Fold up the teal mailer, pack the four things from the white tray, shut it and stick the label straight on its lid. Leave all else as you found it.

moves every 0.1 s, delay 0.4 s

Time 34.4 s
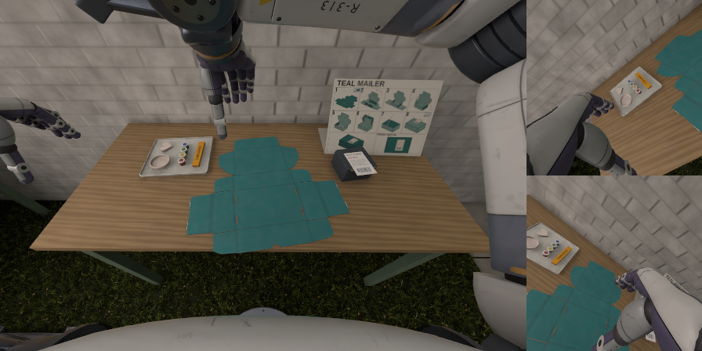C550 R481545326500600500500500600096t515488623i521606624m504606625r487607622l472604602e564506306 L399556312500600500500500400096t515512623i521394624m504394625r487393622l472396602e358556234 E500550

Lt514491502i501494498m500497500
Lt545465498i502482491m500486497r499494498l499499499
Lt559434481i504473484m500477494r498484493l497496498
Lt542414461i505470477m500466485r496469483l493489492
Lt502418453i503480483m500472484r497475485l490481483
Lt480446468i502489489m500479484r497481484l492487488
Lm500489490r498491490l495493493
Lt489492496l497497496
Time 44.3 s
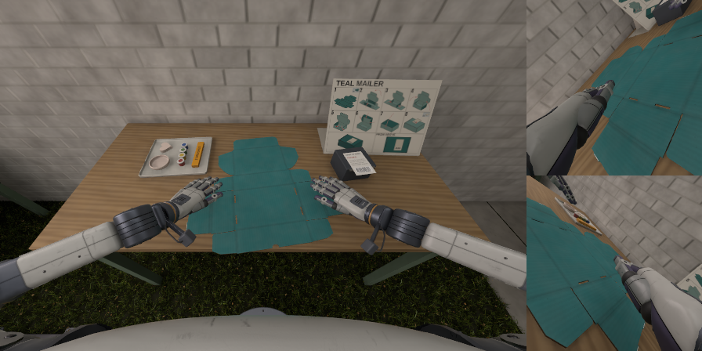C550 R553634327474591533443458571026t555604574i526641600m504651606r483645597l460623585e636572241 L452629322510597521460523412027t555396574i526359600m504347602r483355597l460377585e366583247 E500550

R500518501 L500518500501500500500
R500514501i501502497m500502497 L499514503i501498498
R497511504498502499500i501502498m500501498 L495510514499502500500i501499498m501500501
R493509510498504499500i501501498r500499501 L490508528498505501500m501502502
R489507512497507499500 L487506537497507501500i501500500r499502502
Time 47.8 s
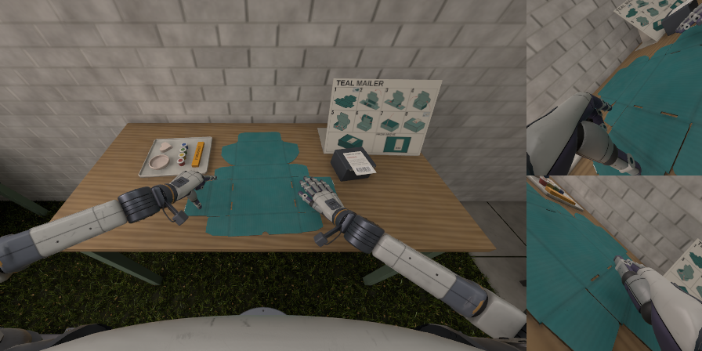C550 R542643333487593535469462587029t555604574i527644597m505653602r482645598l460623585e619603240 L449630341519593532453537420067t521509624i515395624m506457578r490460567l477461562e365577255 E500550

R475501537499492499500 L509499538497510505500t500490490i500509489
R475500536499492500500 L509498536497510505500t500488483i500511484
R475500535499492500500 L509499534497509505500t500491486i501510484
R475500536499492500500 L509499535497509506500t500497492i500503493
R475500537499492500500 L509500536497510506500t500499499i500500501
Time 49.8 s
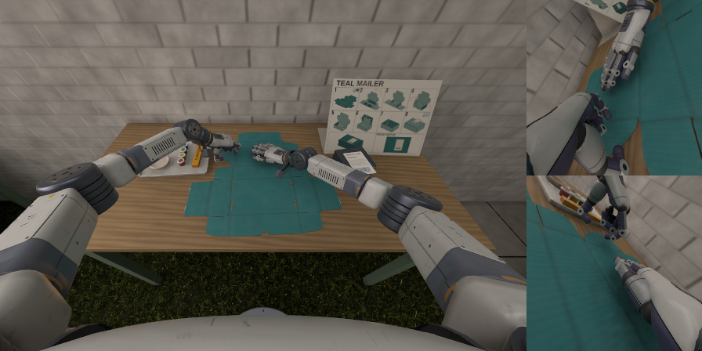C550 R503649388478595522433469567029t555604574i527644597m505653602r482645598l460623585e581591300 L462638392503599512415509449028t516483607i516423608m506456574r490460566l478461560e405576303 E500550

R501520499 L501512500
R501526499499500499500 L501513500
R500524500i500498502 L501510500
R500527499i500497503 L501508501
R500529499497500498500i500497503m499496505 L502506504
R501527499i500495505 L504504507
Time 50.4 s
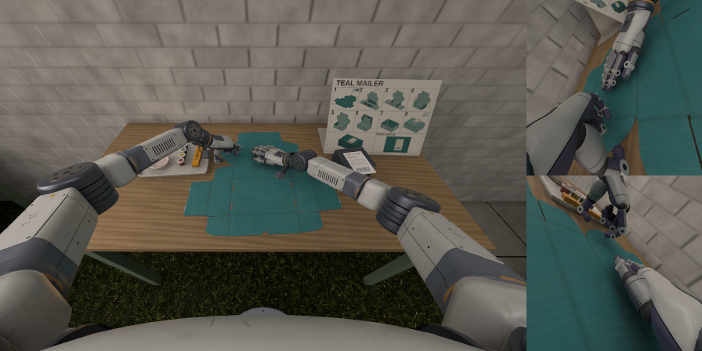C550 R504653388478595522433468567029t555604574i527644597m505654601r482645598l460623585e580593300 L461640392503599512415508449028t516483607i516423608m506456574r490460566l478461560e405576304 E500550

Rt501499502i500496505m499493509 L505504508
Ri500493508m499492510r500495507l501497504 L505503509
R502523498t501498503i500493509m499491511r500494507 L505502508501500500500
Rt501497504i500492510m499492509r500494508l501496505 L502501506504500501500
Rm499492510r500493508 L501501503508499502500
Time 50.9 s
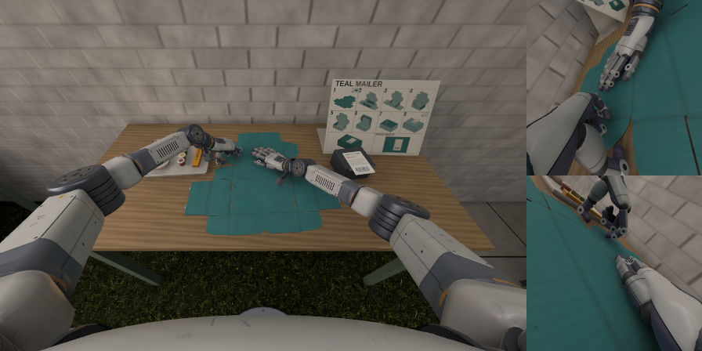C549 R503657390474592528435462566033t555605572i527648591m505658595r482649592l460625583e577597300 L462643393503599512415509449028t516483607i516423608m506456574r490460566l478461560e407578306 E500550

Rt501497504i499491510m498491511r500493508 L501500503510499502500
Rt501497504i499492509r500493508 L501500503511499502500
Rt500498504m498490512r500491509l501496504 L500500503513497502500
Rt501497504r500490510 L500500502515496503500
Rt500498504i500492509m498490511r500490511l501496504 L501499502516496503500t498498499
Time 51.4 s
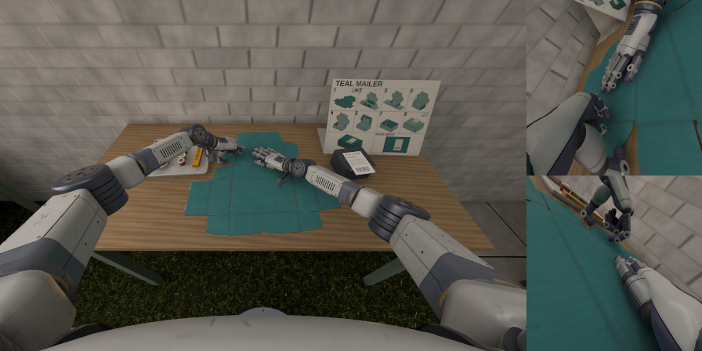C549 R503656391473592528435461565032t555605573i527647592m505657597r482648593l460624584e577597299 L464642395501598518415510449029t517484607i516423608m506456574r490460566l478461560e408578306 E500550

Rt501497504i500492509r500491509 L503500502515497503500
Ri500492509m499490511r500491510l501496504 L502502502510494501500t499500500
Ri500491510m499489512r500490510l501496504 L499502505505490499500t501501500
Rm499488512l501496505 L497501506502488499500
Ri500490511r500490511 L498502506501487499500
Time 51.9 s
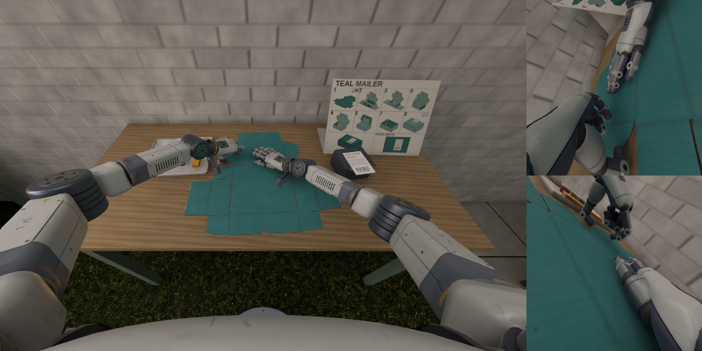C549 R503656391473592529435460565032t555604574i527646594m504656599r482647595l460623585e577598299 L464640395495591541417519448028t516483607i516423608m506456574r490460566l478461560e400577302 E500550

Rt500498503m499487512 L498502507501486499500
Ri500490511m499486513r500490511l501498503 L497503508501486499500
Rt500499502l501498502 L496502507501486499500
Rr501490510 L496502507501485499500
Ri500490510m499486513r501491509l501499501 L496502506501484500500
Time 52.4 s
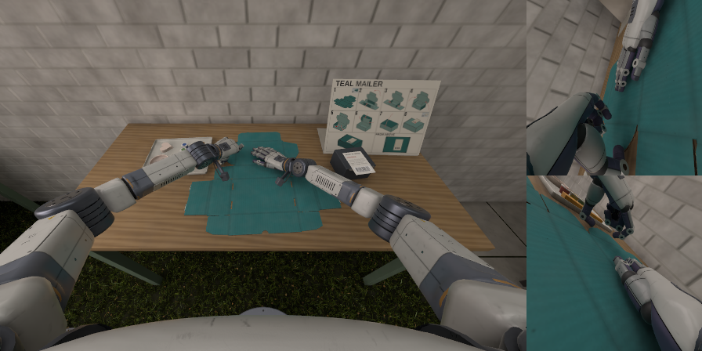C549 R503656391472592529435460565031t555603575i527645595m504655600r482646596l460622586e577598299 L464639396489586549425525439028t516483607i516423608m506456574r490460566l478461560e400588296 E500550

Rt501499501i500490510m499486513 L496503506500484500500
Rm499486514r501490509 L496502506499484500500
Rt501499500l501500499 L497502506499485500500
Rt501500500l501500499 L499501505499490500500
Rl501500498 L500500504499496499500
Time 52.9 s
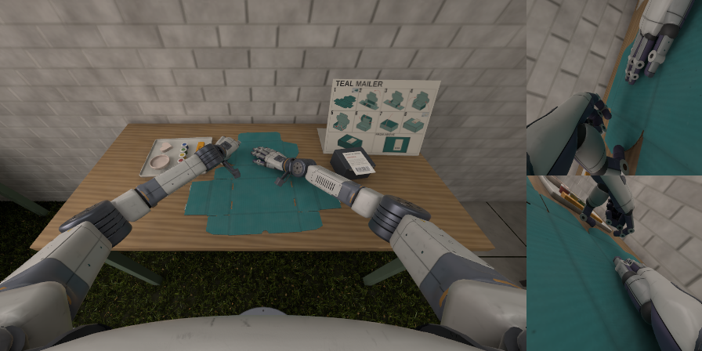C549 R503656391473591530435460565030t555603576i527644596m504654601r482645598l460621588e577598299 L462639398477586546445528421028t516483607i516423608m506456574r490460566l478461560e407597294 E500550

Rr501490510l501500498 L501497503499500498500
Rm498485514l500500498 L502495503498501497500
Rl500501497 L505493504498502496500
Rt501499500l500502496 L508491504497502495500
Rl500502495 L511491504497502495500
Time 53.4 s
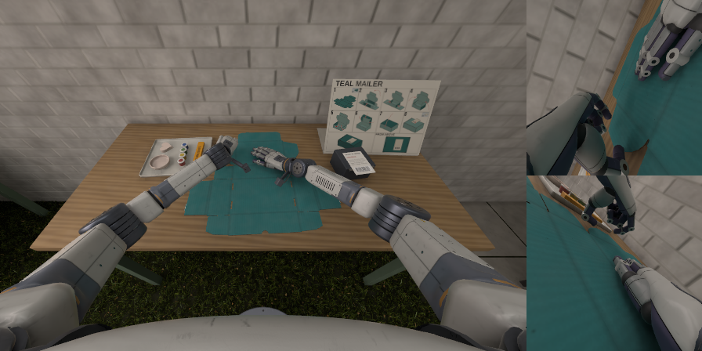C549 R502656391473591530435459565030t556603575i527644596m505654601r482645597l461621587e577598299 L460638399469586540463528412028t516483607i516423608m506456574r490460566l478461560e413600295 E500550

Rt501500500m498485515l500503494 L512493504498501496500
Rt500501500i500489510m498484515 L504500502
Rl500500501 L492505500499500499500
Rt501500500i500488511m499483516l500497504 L483505498498501496500
Rt500499500l500498503 L483499495497503493500
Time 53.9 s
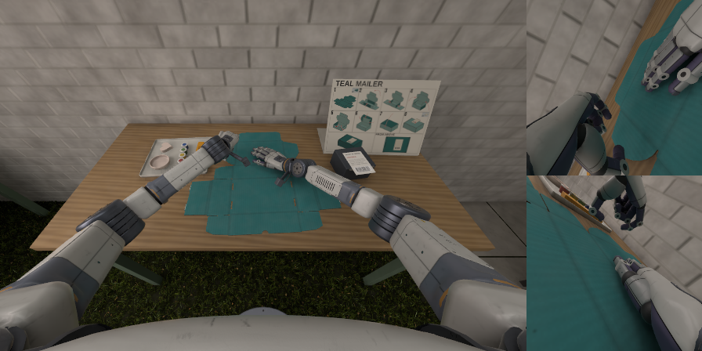C549 R502656391473591530435459565030t555604575i527644596m504654601r482645597l460623586e577598299 L463633399476589538462528412028t516483607i516423608m506456574r490460566l478461560e412598296 E500550

Rt502499500r501489511 L485482494496505492500
Rt500499501i500488512m499483516l500500501 L489468494495506492500
Rt499500501m499482516l500500501 L494473497497505494500
Ri500487512m499482517 L498490500
hold
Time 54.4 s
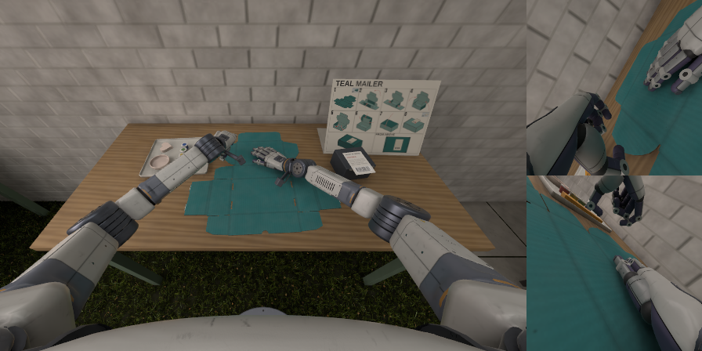C549 R502656391472591530435459565030t556604574i527644595m504655601r482645597l460622585e577598299 L460632397483592537463528412028t516483607i516423608m506456574r490460566l478461560e408597294 E500550

Rt501499500i500487513m499482517r501489511
Rt500500501i500487513l500500499
hold
L500504504
Rm499482516r502489511 L500505505
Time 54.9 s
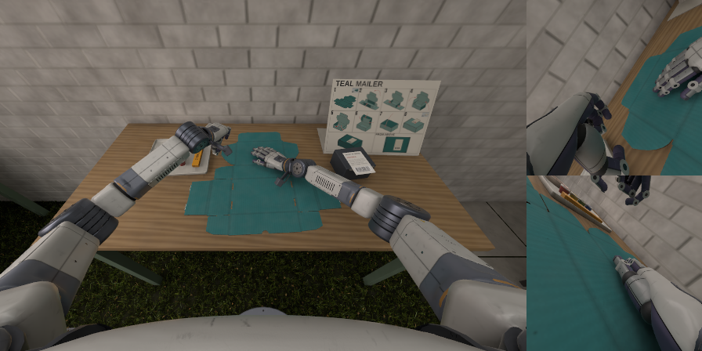C549 R502656391472591530435459565030t556604574i527644596m504654601r482645597l460623586e577598299 L458621394493594534459528413028t516483607i516423608m506456574r490460566l478461560e400593293 E500550

L500506506
Rt499501500m499481516 L500506506499500500500
Rm499481516l500500501 L500505505
hold
Rt500500499
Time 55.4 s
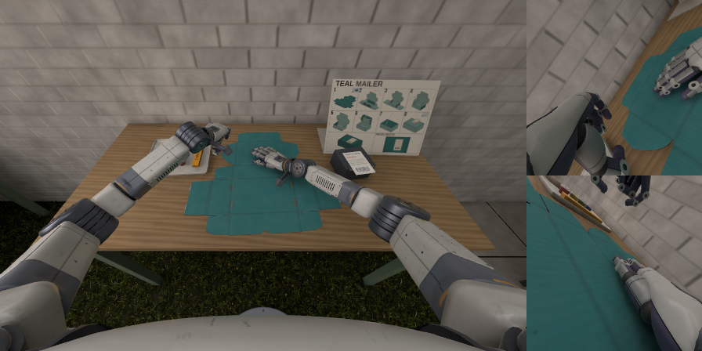C549 R502656391472591530435459565030t556603575i527644596m504654601r482645598l460622585e577598299 L458622394493594534459528413028t516483607i516423608m506456574r490460566l478461560e400593293 E500550

Rt500500499m499481517r502490510
Rt501500500 L500505503499501500500
L502513503495510501500
Rl500500499 L503522502491521502500
Rt499500500 L504526503490527502500
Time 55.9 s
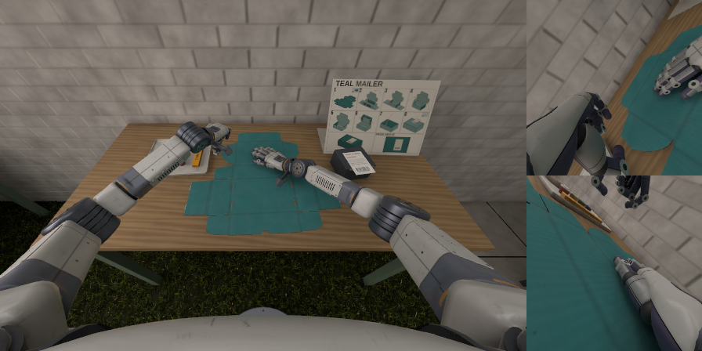C549 R502656391472591530435459565029t555604574i527644597m504653601r482645598l460623586e577598299 L458622395493594534459528413028t516483607i516423608m506456574r490460566l478461560e401593293 E500550

Ri500486513 L505527503489529501500
L506527503489529501500
Rm500480518 L505527502489528501500
L505524502493519501500
L503520502
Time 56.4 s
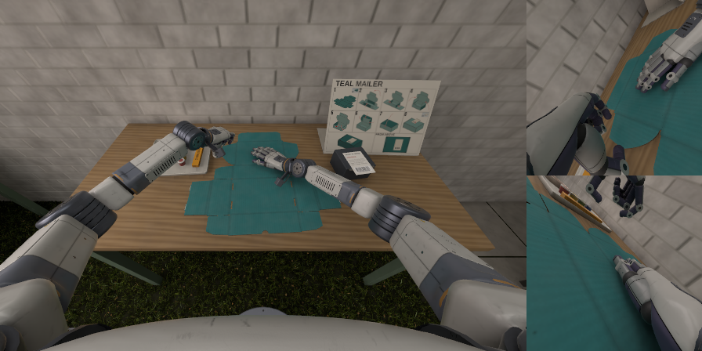C549 R502656391472591530435459565030t556604574i527644596m504654601r482645598l460622585e577598299 L459629394497597526439519423028t516483607i516423608m506456574r490460566l478461560e400588296 E500550

Rm499480518 L500516502
Ri500486513 L500514503
L501511504
L502509504
hold
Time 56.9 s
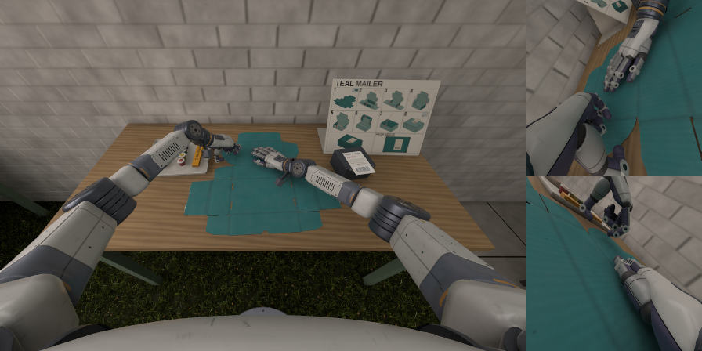C549 R502656391472591530436459565030t555604574i527644597m505654602r483645598l460623585e577598299 L462640393503599512415509449028t516483607i516423608m506456574r490460566l478461560e410587303 E500550

hold
L503506506
Rr502490509 L506505508
L507505509t499501500
Rm499479518 L506505509
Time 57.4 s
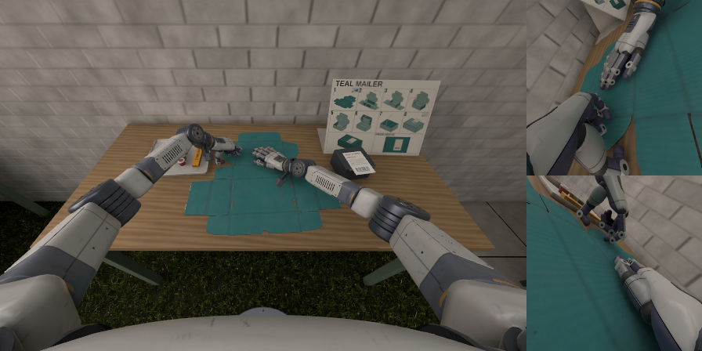C549 R502656391472591530436459565029t555604574i527644597m504654602r482645598l460623585e577598299 L462643394503599512415509449028t516483607i516423608m506456574r490460566l478461560e412588303 E500550

L504504507504500500500
Rr501490510 L503504505508500501500t499499500
Ri500486513 L502503504511499502500
Rr502490510 L502503504511499502500t498497499
Rm499479517r502491509 L503502504513498502500t497497499
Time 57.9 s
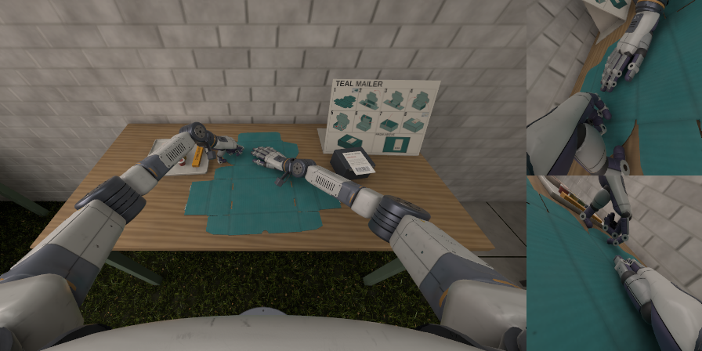C549 R502656391472591530436459565029t555604574i527644597m504654602r483644598l460623585e577598299 L464643395502599512415508448029t517484607i516423608m506456574r490460566l478461560e415587305 E500550

L503502503516497503500
L503501503517496503500t496496499
L503501504516496502500
Ri500487513r502492509 L504501505511498501500
Lt496496499
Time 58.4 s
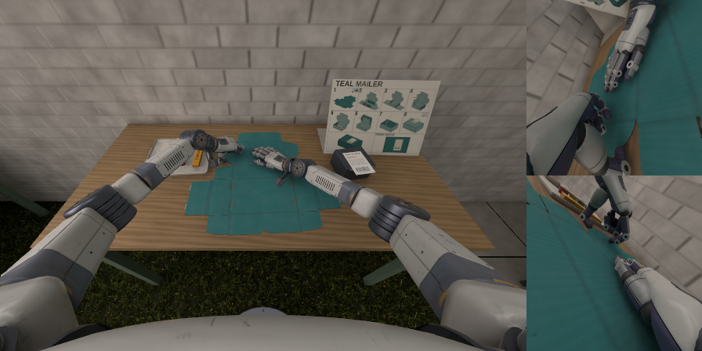C549 R502655391472591530436459565029t555604574i527643597m504653602r482644598l460623585e577598299 L464642396498596529415514449031t518485607i516423608m506456574r490460566l478461560e409590300 E500550

hold
Ri500488512m500479518r502492508
hold
L503502506501498499500t497495498
Ri500487512m500480518r502492507 L503501507501495499500
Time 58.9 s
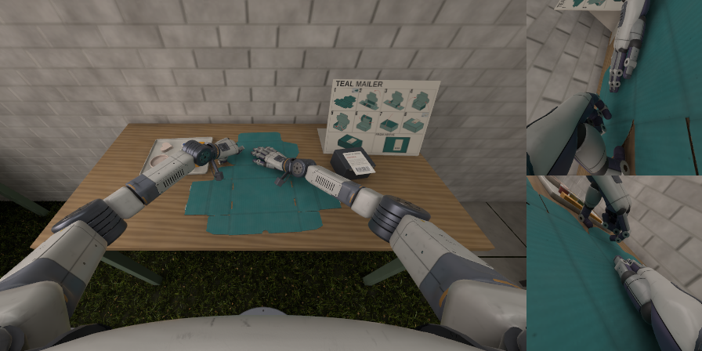C549 R503655391472591530436459565029t555604574i527643597m504653602r482645598l460623585e577598300 L464641397493587549417522448030t516485607i516423608m506456574r490460566l478461560e404595294 E500550

Rm500479518 L503501508501492498500
Rr502492508 L503500508502491498500
Ri501487512r502492508 L503501508502490498500
Rr502491509 L503500508501490499500
Ri501486512r502492508 L502500508501491499500
L502501508501491499500
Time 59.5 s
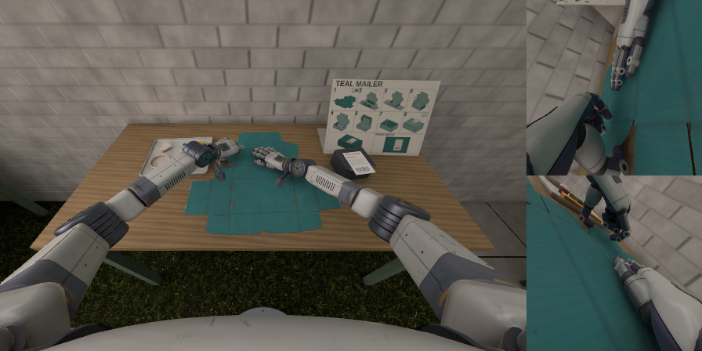C549 R503656391472591530436459565030t555604574i526644597m504654602r482644597l460623585e577598299 L464641397490587549421523443028t515483607i516423608m506456574r490460566l478461560e405597293 E500550

L501501509501491499500t499497499
Rr503492508 L501501509501491499500
Ri501486513 L501500509501491499500
L501500509501491500500
L501500509501491500500t498498499e512504502
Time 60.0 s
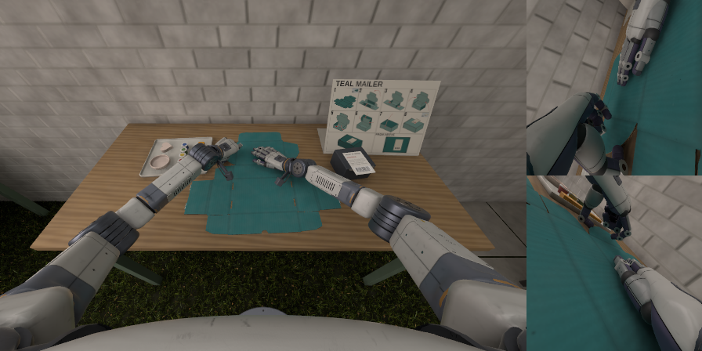C549 R503655391472591530436459565029t555604574i526643597m504653602r482644598l460623585e577598299 L463641398484586548432526431028t515483606i516423608m506456574r490460566l478461560e410603290 E500550

L501500509501490500500
L501501508500490499500
L500501508500490500500t499497499
Rr502493508 L500501508500490500500
L500500508500489500500t500497499
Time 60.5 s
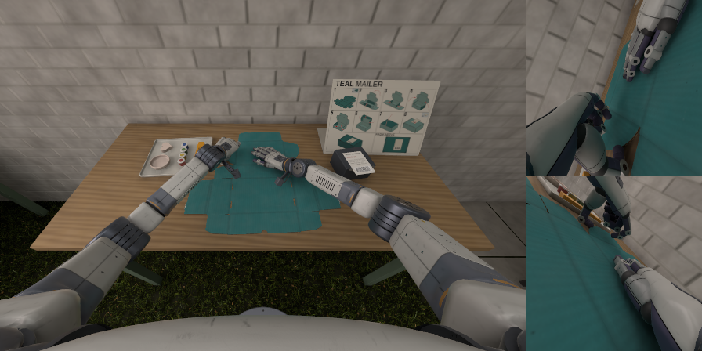C549 R503655391472591530436459565029t555604574i527643597m504653602r482644598l460623585e577598299 L461640399477586546444527422028t516483607i516423608m506456574r490460566l478461560e415607289 E500550

L501499507500492499500
L502498507500496499500
Rr502494507 L503496506500499498500t501497498
L504493506499501496500
Rr502492508 L505494506
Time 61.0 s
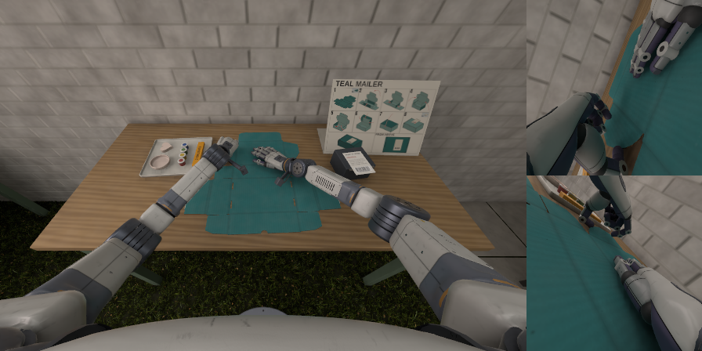C549 R503656391472591530436459565029t555604574i527643597m504653602r482645598l460623585e577598299 L460640400470586542457527414029t515484607i516423608m506456574r490460566l478461560e421609290 E500550

Rr502493507
Rm501479518r502489510 L504499506500500499500t501497498
Rr502493507
Rr502493506
L504499506500500499500
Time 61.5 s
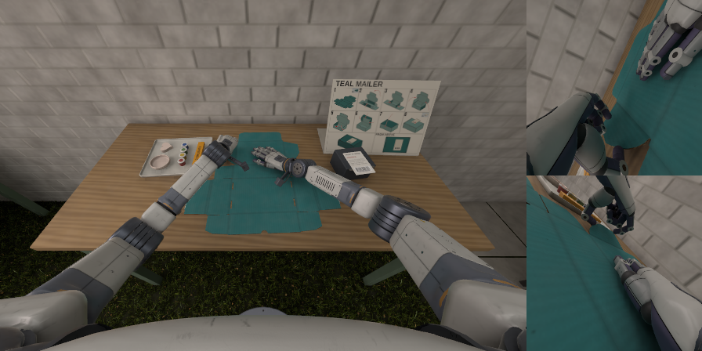C549 R503656391472591530436459565029t555604574i527643597m504653602r482645598l460623585e577598299 L460638400472587539462527412029t515484607i516423608m506456574r490460566l478461560e422609290 E500550

Ri501487513 L507495506499501498500t502497498
L511490506499501496500
Rr502494507 L515488506499501495500
L516491506498501495500t502497497
Ri501487513 L507497504
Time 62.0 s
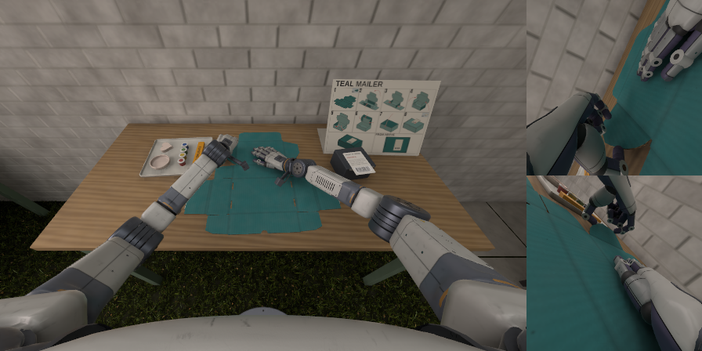C549 R503656391472591530436459565029t555604574i527643597m504653602r483644597l460623585e577598299 L460638400472588539462527412029t515484607i516423608m506456574r490460566l478461560e422608290 E500550

L495503502499500498500t503498498
Ri500486513m500479519 L485504499499501496500
Ri500485514 L484497496497502492500t501501499
Rm500478519 L485479494496504491500t500502500
Ri500486513m500479518r501493508 L489467494496506492500t499503501
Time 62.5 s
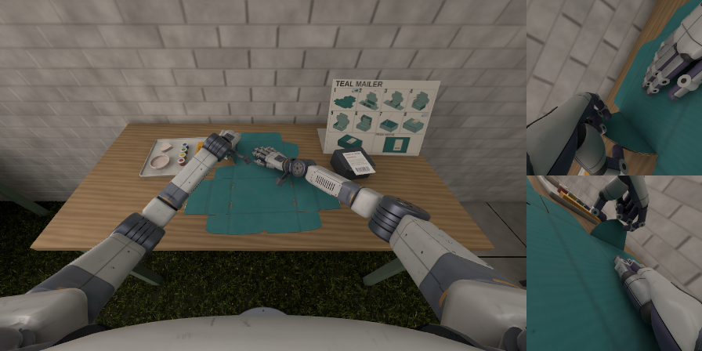C549 R503656391472591530436459565030t555604574i527644597m505654601r483645597l460623585e577598299 L465633400478590537462527412026t516481606i516423608m506456574r490460566l478461560e422607292 E500550

L494474497498505495500
Rm500479518 L498492500t499502501
Ri500487512m500478519r501493507
Rr501492507 L500503504499500500500
Rr501493507
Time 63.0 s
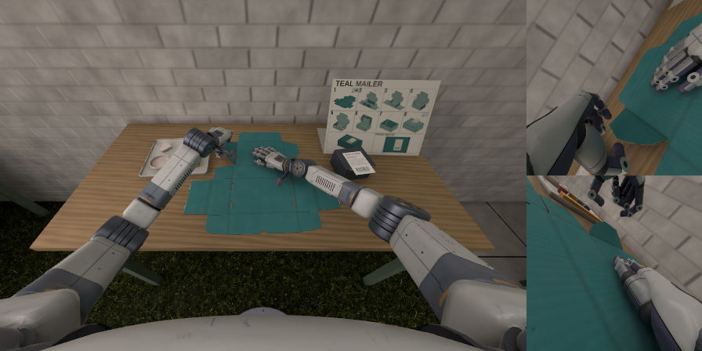C549 R503656391472591530436459565030t555604574i527644597m505654602r483645597l460623585e577598299 L458625396490593535460528413026t517481606i516423608m506456574r490460566l478461560e412605290 E500550

hold
R503513496e499487510 L496505502499501500500t499506508i499491512
R503488496r501493507 L489506501499504500500t500513515i499479518
R506469491m501479517 L482507499499506500500t498525515i500474513
R510459481494496494500i500490508m501480514r500499500 L480505496500508501500t499522508
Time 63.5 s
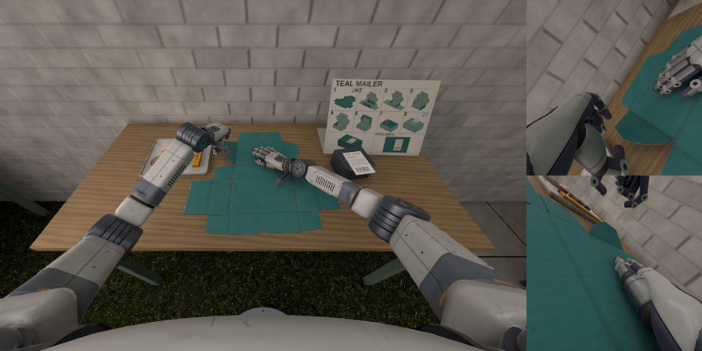C549 R503656391472591530436459565030t555604574i527644597m504654602r483645597l460623585e577598299 L458622395493594534459528413028t516483607i516423608m506456574r490460566l478461560e411604290 E500550

R515464466496492496500i500504496m501489507r499505495 L481503494500508501500t500514502
R520479452498489498500i500508493m500510493r499506494 L481503494500508501500t500505500
R524496442498486498500i500509492m500518487l500500501 L480505495499507500500t500502500
R526502439498485498500i500508493m500516487r500502498 L481506496499507500500
R525502439498485499500i500506494m500510491e541488471 L481505495500507501500
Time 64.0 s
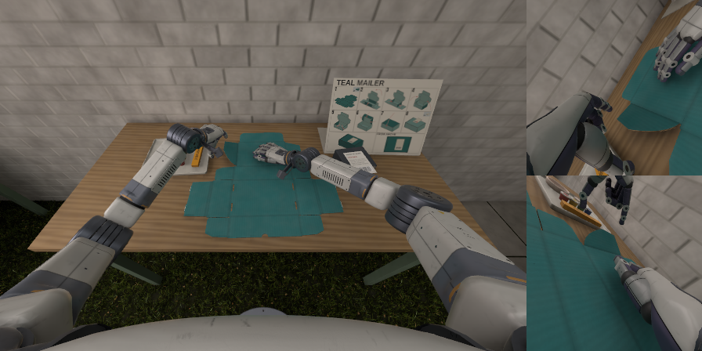C550 R505645385477594523432467566013t555604574i527631609m504633619r483638604l460623585e587589299 L452624393495594533452527416065t515506624i515396624m506456574r490460566l478461560e405602286 E500550

R525502438498485499500m500507493 L480505495500508501500
R525501438499485499500m500505495 L480505495500508501500
R525501439499485499500 L481504496499507500500
R523509444499486500500 L482504495499507500500
R518522455499488500500 L481504495500507501500
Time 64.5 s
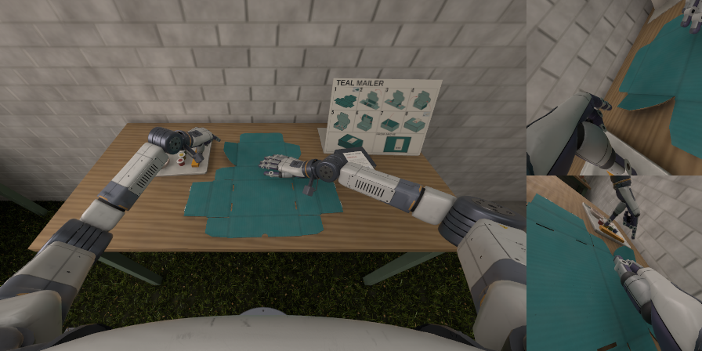C550 R516640358475596516418471550027t555604574i527643598m505648607r482645598l460623585e609584287 L442626391498594533441526423071t515512623i516394624m506456574r490460566l478461560e396599282 E500550

R512525469499492500500 L485504496500506501500
R506515486 L492503499
R502504497
hold
hold
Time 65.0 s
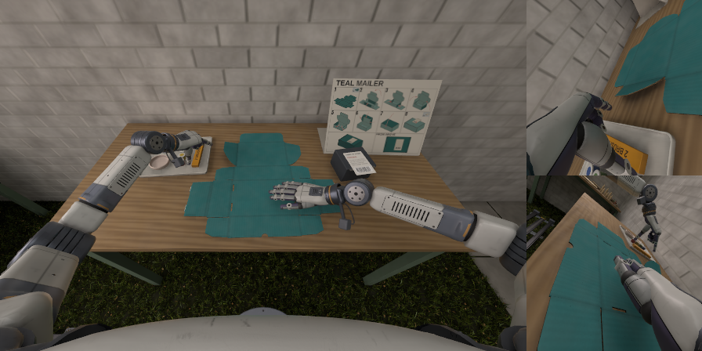C550 R527643331474596510409472530029t555604574i527644596m505653602r482645598l460623586e623581270 L434628388501594533432525431071t515512623i516394624m506456574r490460566l478461560e390596280 E500550

hold
hold
L500500499
L500499498
L500498497
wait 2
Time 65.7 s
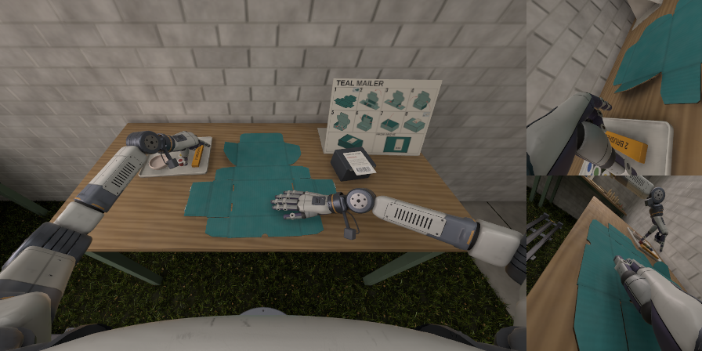C550 R529648326473596508408472526029t555604574i527644596m505653602r482645598l460623586e624582268 L431629388502594533430524433071t515512623i516394624m506456574r490460566l478461560e390596279 E500550

hold
hold
hold
Lt514492502i501494498m500500505r500500501
Lt546464498i503486494m499492528r500501513l501501503
Lt559434481i507472483m497452550r497478546l497494527
